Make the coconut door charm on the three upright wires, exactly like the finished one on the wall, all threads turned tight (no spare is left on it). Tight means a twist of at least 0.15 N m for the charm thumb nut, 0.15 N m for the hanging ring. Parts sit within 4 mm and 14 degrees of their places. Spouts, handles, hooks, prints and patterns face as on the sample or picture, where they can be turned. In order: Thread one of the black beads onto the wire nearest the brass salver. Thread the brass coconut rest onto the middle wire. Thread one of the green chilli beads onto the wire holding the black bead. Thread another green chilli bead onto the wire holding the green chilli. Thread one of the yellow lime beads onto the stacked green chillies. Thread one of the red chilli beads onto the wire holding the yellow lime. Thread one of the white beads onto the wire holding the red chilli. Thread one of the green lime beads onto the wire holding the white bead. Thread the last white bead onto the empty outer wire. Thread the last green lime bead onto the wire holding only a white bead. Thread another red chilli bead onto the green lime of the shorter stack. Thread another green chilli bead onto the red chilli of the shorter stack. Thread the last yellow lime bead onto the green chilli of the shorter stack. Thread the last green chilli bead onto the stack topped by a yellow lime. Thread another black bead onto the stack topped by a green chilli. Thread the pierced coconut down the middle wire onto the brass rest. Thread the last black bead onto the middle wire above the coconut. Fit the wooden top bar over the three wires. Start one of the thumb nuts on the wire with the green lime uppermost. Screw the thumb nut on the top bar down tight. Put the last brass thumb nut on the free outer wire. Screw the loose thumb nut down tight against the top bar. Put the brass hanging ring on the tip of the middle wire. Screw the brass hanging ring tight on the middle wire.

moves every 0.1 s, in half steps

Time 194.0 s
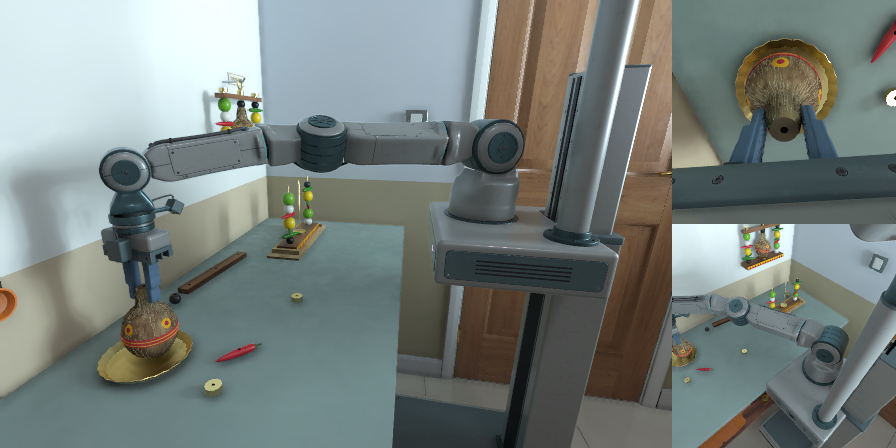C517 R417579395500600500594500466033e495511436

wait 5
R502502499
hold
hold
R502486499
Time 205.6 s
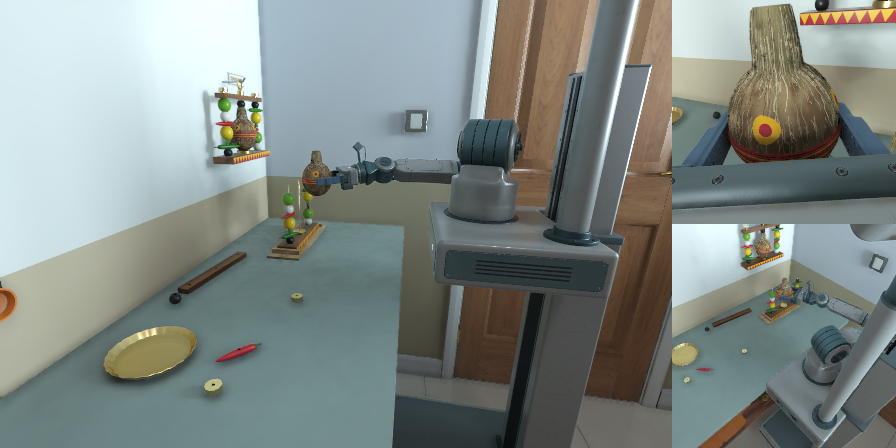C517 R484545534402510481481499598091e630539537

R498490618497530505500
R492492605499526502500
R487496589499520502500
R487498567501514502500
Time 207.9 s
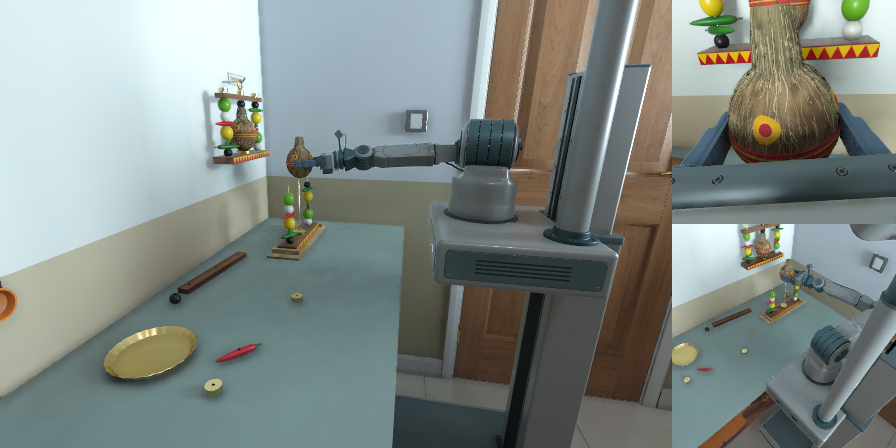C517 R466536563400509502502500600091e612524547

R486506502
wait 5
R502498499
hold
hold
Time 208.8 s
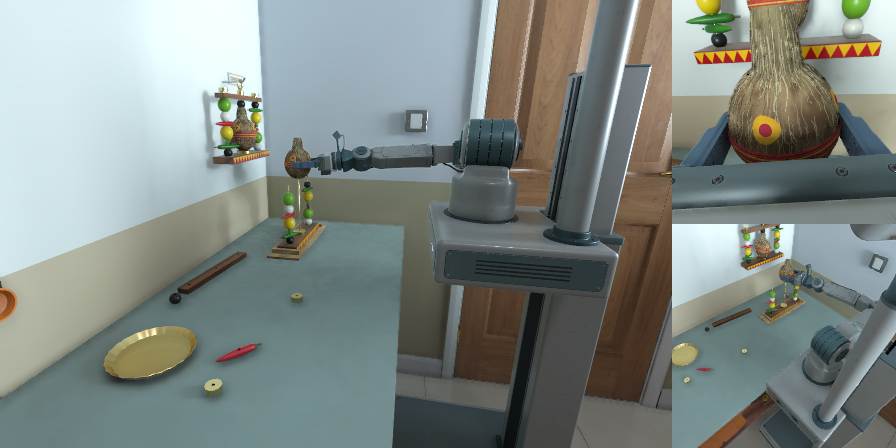C517 R465537563400509502502500600091e611525547

R500498500
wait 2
R500504500
R500508500
R500510500
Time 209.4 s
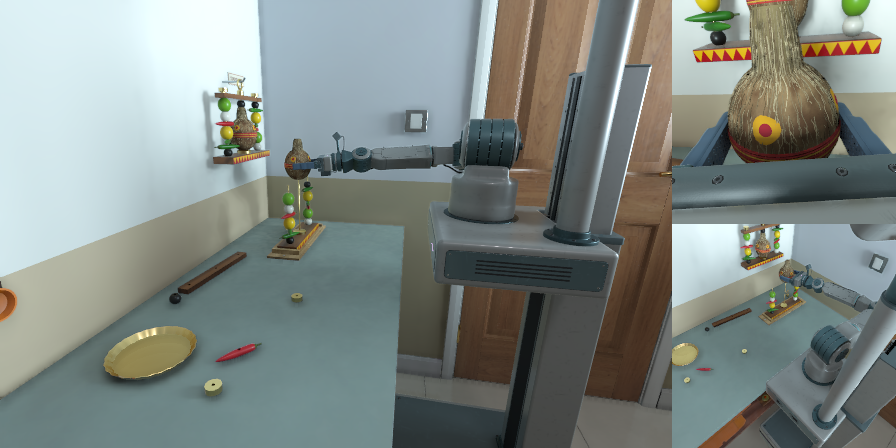C517 R465538563400509502502500600091e611526547

R500510500
R500512500
R499512498
R499508498
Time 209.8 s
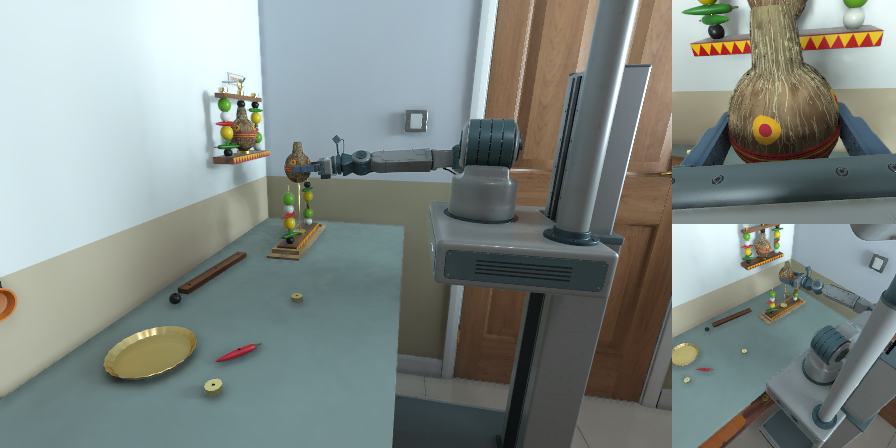C517 R465541563400509502502500600091e610529547

R502504499
hold
hold
R500516500
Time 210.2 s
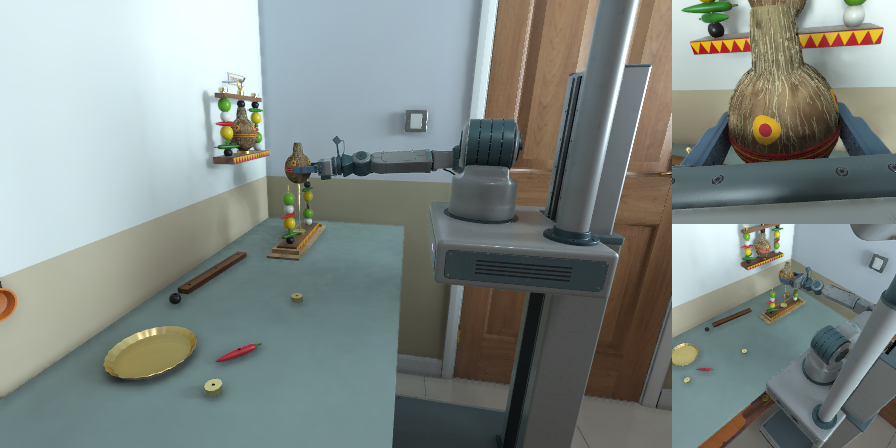C517 R465541563400509502502500600091e611529547

R500536500
R500552500
R500558500e496574480
R499564498e495578476
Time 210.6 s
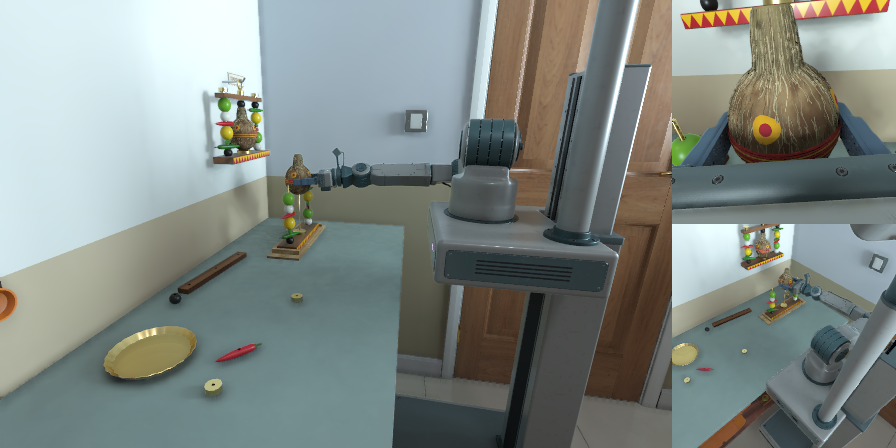C517 R465553563400509502502500600091e610541544

R500566500
R500564500
R500562500
R500564500e494544479
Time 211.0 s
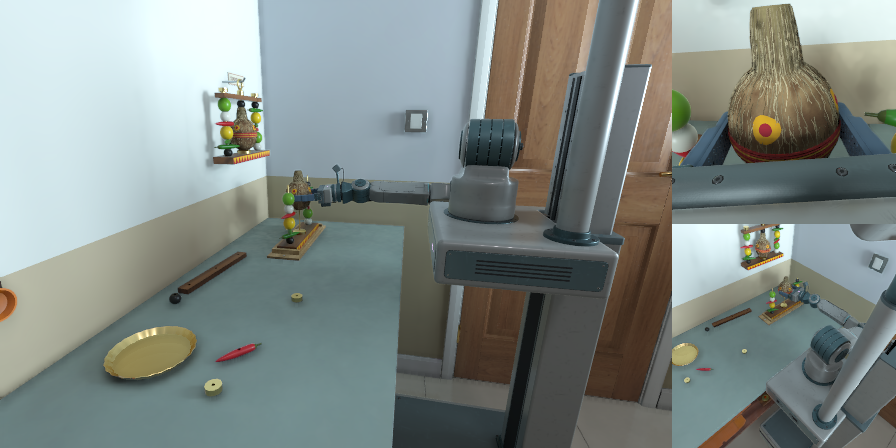C517 R465567563400508502502500600091e609556538

R500564500e493520492
R500564500e493506498
R502564499e492502500
R502554499e492502500
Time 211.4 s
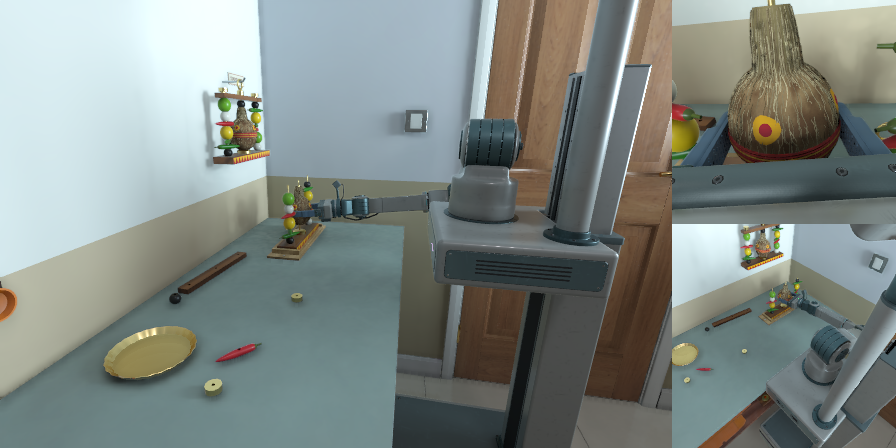C517 R465581563400508502502500600091e607559537

R500540500e492500502
R500520500e494498502
Re498500501
hold
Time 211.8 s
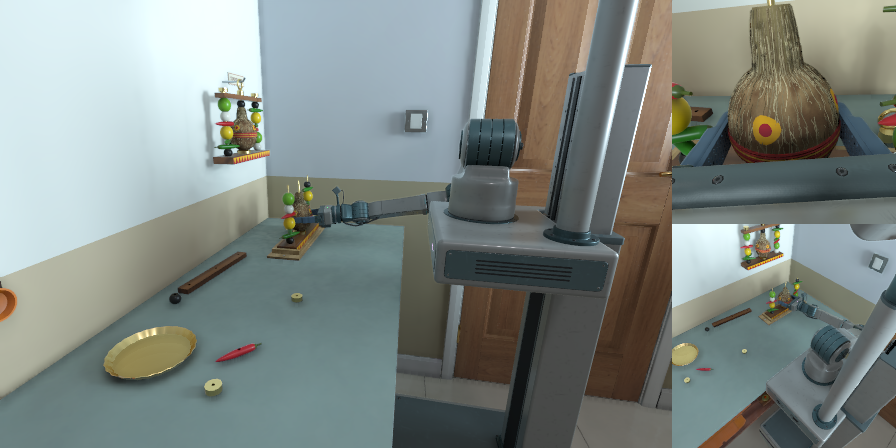C517 R465585563400508502502500600091e606559537

R499498498
hold
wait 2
R499500498
hold
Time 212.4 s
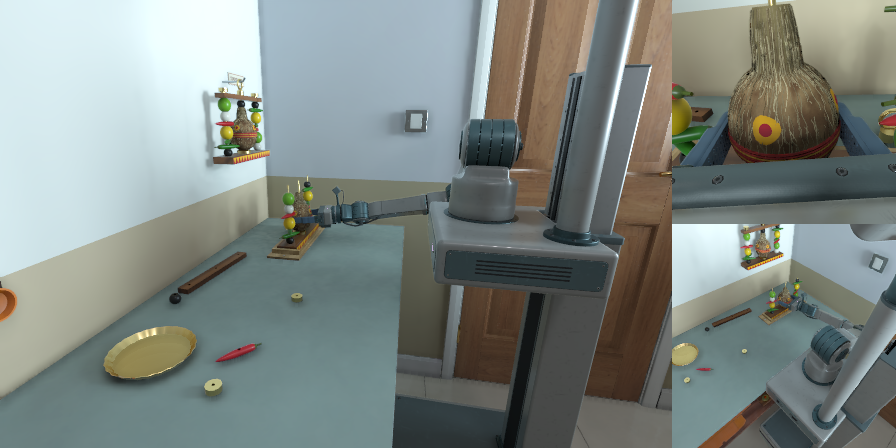C517 R465585563400508503503500600091e606559537

hold
hold
R499498498500500500511
hold
R500500500
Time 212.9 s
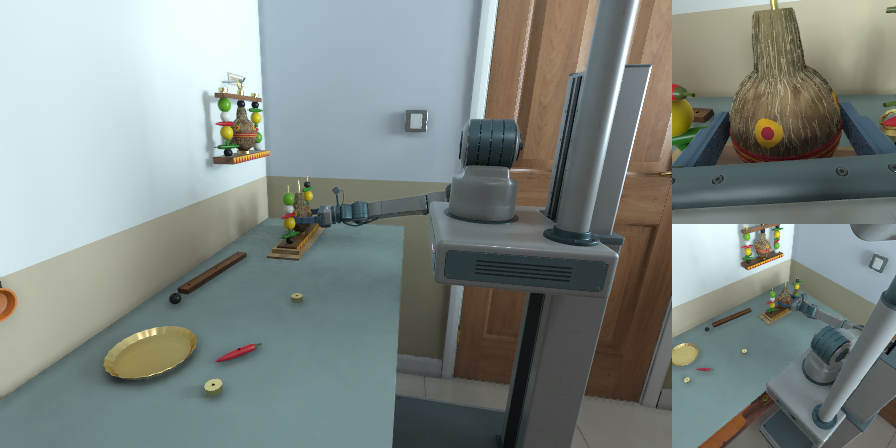C517 R465585563400508502503500600102e606560537

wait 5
R501500502
hold
hold
hold
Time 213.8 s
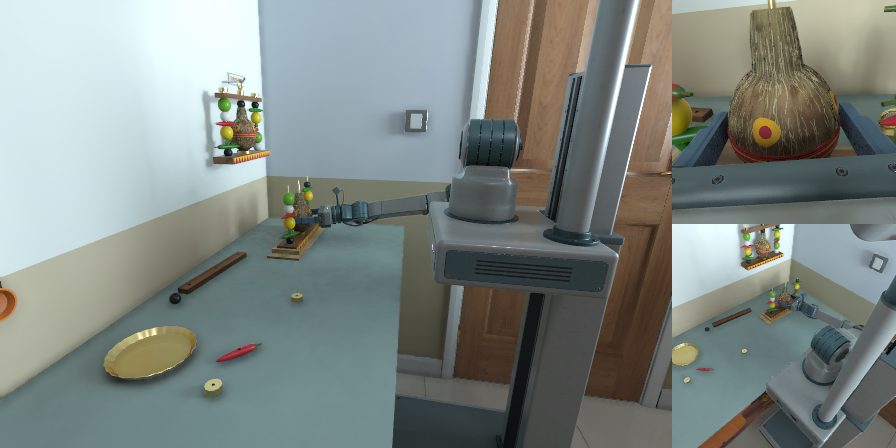C517 R465585563400508502503500600102e606559537

R523496499
R549492498
R582484494
R601480482499496498500
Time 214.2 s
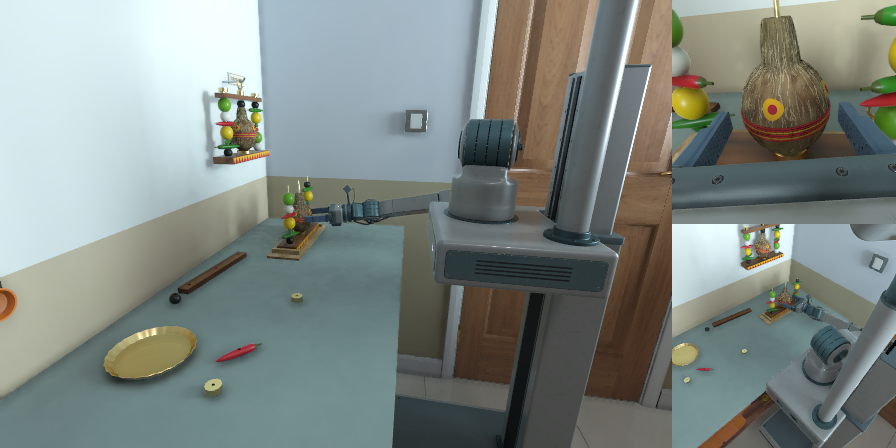C517 R478583562400508503503500600102e615558535

R592482445501490489500
R568488407501484483500
R530496378501480477500
R502502368501478475500
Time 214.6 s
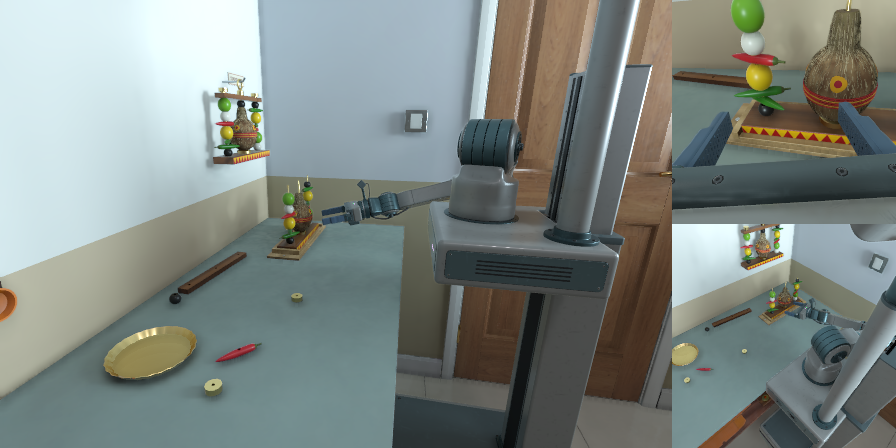C517 R490580542403522492491499600102e630543536

R482504363503476474500
R474504366505476474500
R462506372507476473500
R445508379507476473500
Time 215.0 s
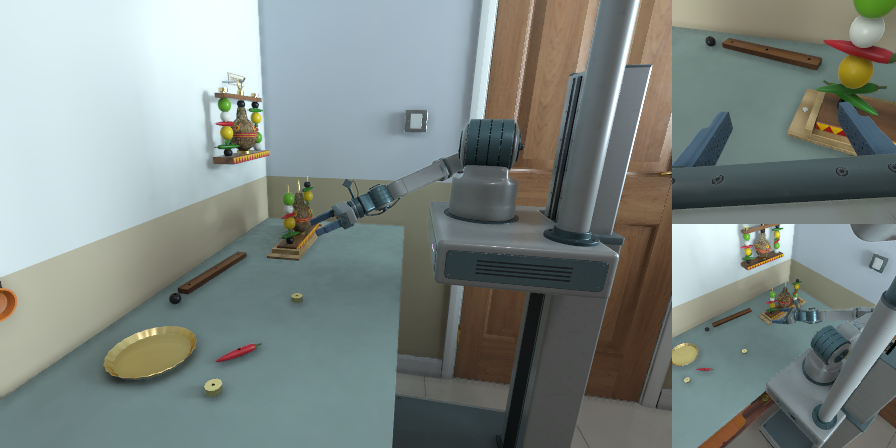C517 R483582514411540477474499597102e617525545

R429510390507476473500
R418512399509478474500
R409512410510478476500
R404512416510478478500
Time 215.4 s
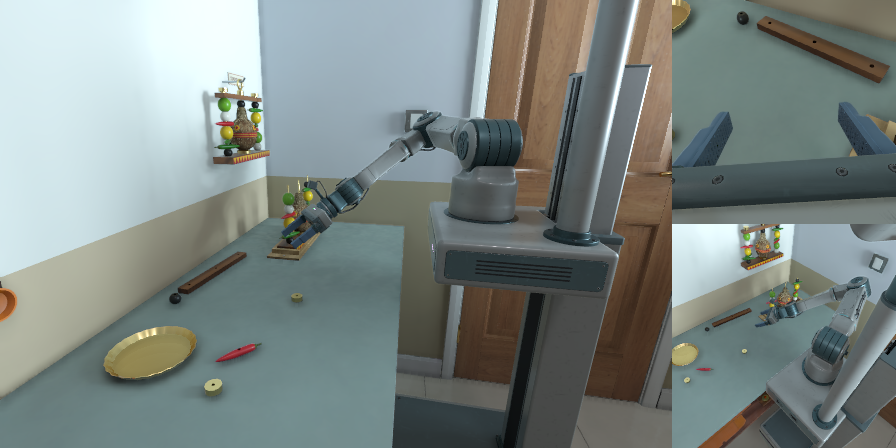C517 R464584493425557466458500591102e579507550

R403512418510480478500
R401512419512480478500
R401512419512480478500
R403512418513480480500
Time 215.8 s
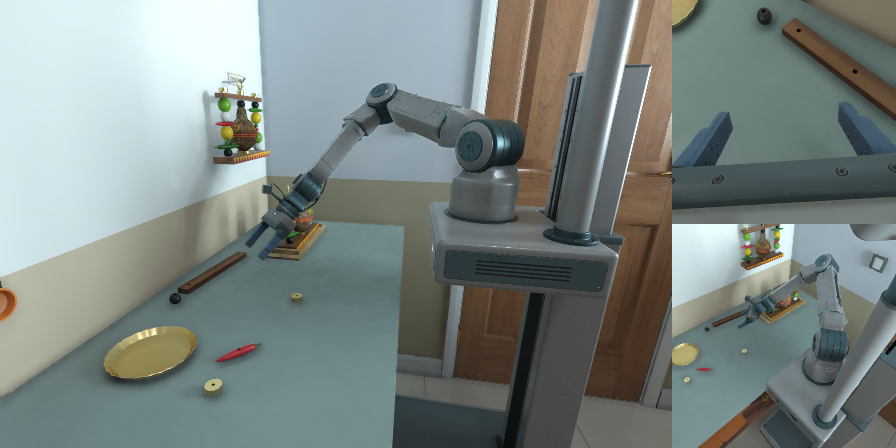C517 R443588476441571461445501584102e539487533

R405512418515480481500
R405512420516480483500e368456324
R405514420516480483500e388486321
R408520421515480481500e406516324
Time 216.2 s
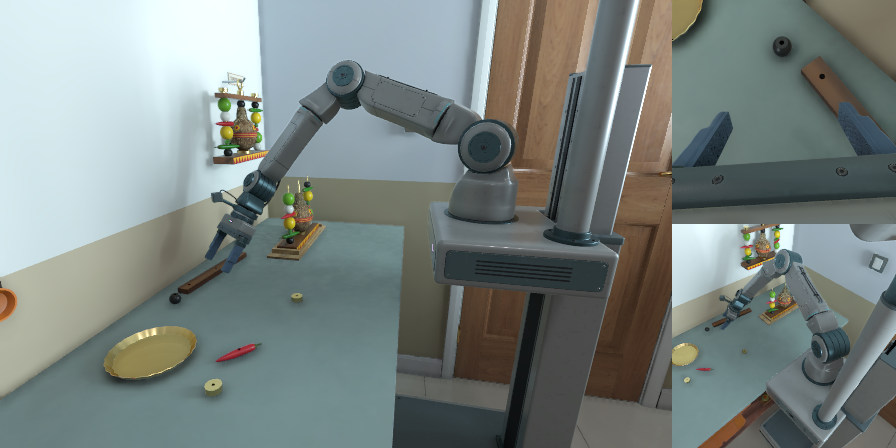C517 R425591462456581461435501576102e510478497

R408522423518480482500e422546337
R414528428518480484500e440574361
R433526443514484490500e460578399
R455520461508490493500e477566436
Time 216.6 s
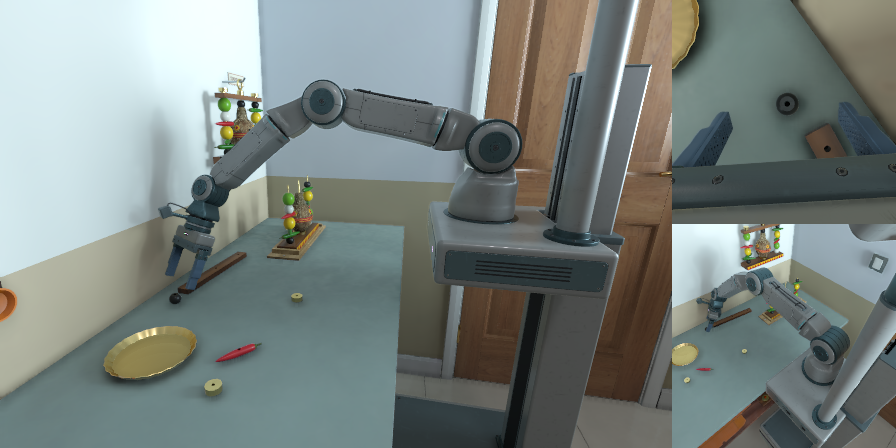C517 R408596447471589466425501566102e496492468

R478512482505496496500e491538469
hold
R498500501501500502500
hold
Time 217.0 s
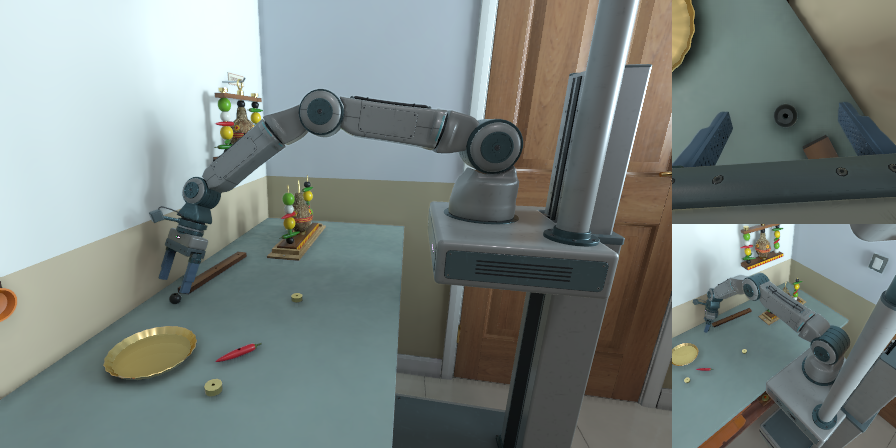C517 R405597445473591468424500564102e495497464

R500500500500500500460
R500500500500500500460
R500500500500500500460
R501500502500500500474
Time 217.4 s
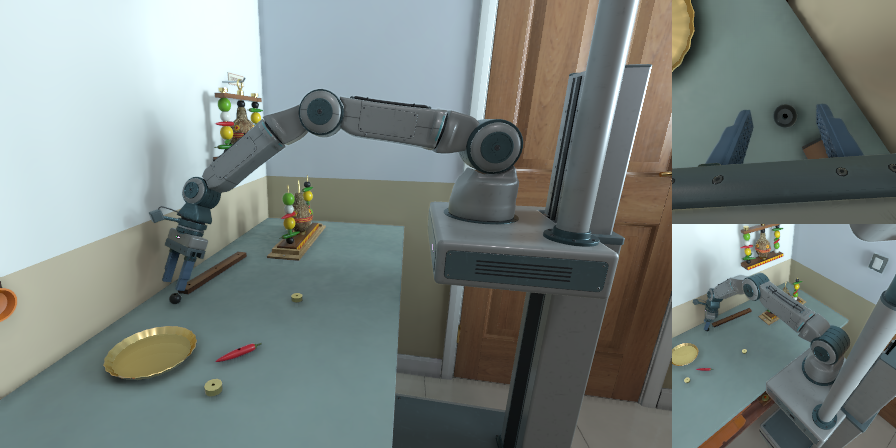C517 R405597445473591468424500565047e495497464

hold
hold
R502502499
R499518498
R499538498
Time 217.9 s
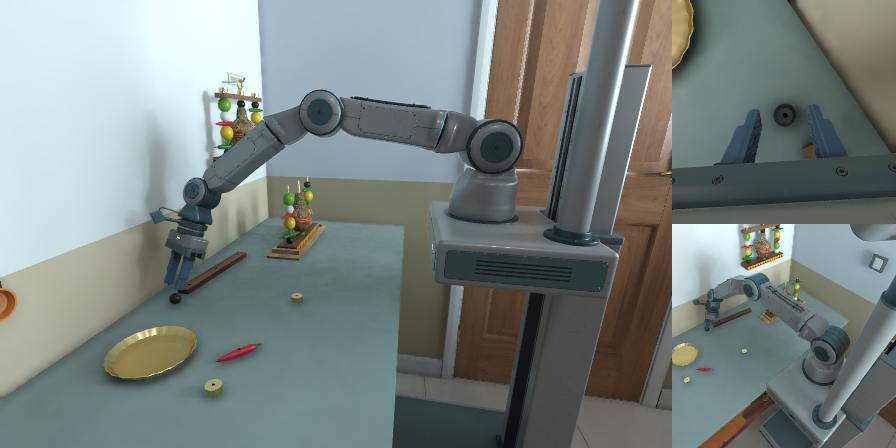C517 R405598445473591468424500565044e495498464

R500548500
R498542501
R500526500
R500510500
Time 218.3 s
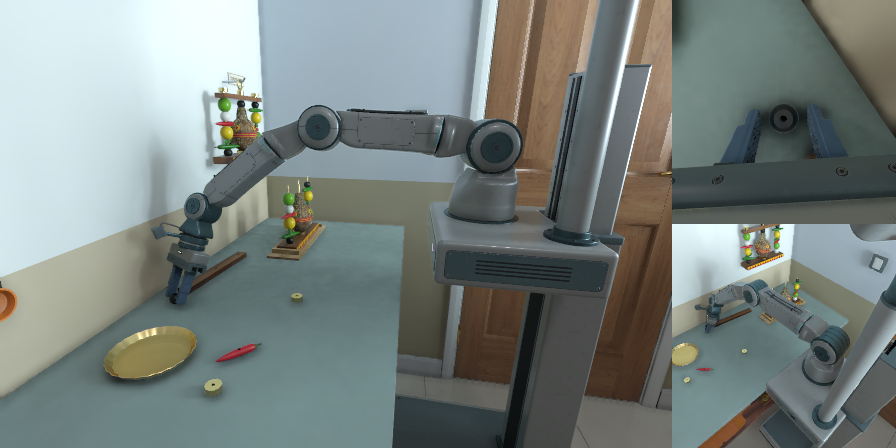C517 R405607444473591468424500565044e494505464

hold
hold
R500500500500500500474
hold
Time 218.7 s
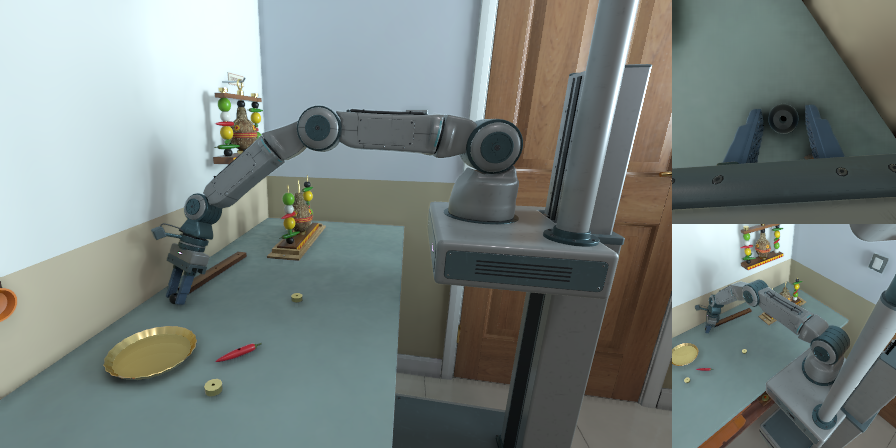C517 R405607445473591468424500565026e494505464

hold
hold
hold
hold
R513482515500500500504
